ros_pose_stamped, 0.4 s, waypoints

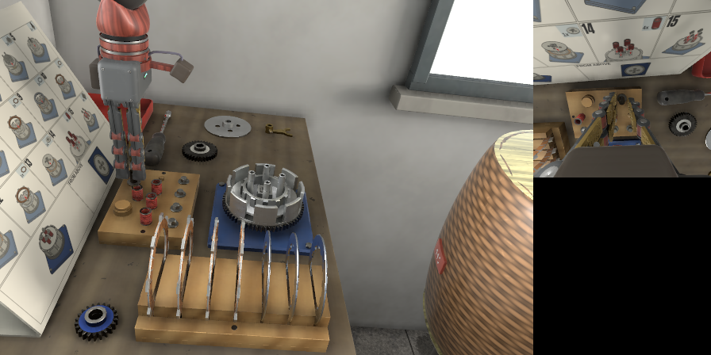R 720 25 885, 0 0 -100, 22 -98 0, 22. Base. Camera 432 551 1256, 11 -83 -55, -97 -20 12
pose: {position: {x: 0.7200, y: 0.0249, z: 0.8851}, orientation: {x: 0.994, y: 0.109, z: 0.000, w: 0.001}}
gripper: {position: 0.0219}
base: {forward: 0.0000, left: 0.0000, turn_left: 0.000}

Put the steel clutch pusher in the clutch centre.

pose: {position: {x: 0.7201, y: 0.0250, z: 0.8852}, orientation: {x: 0.994, y: 0.105, z: -0.002, w: 0.000}}
gripper: {position: 0.0000}
base: {forward: 0.0000, left: -0.0001, turn_left: 0.000}
